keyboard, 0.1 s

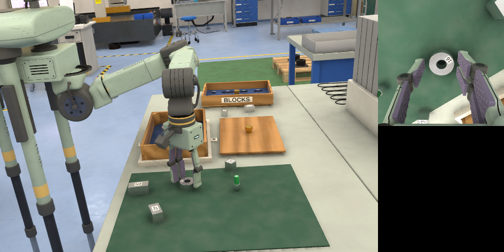R -42 475 827, 0 100 0, -75 0 66, 52. Base. Camera 1357, -3 38 93, 100 8 0

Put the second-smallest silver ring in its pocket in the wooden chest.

> x20
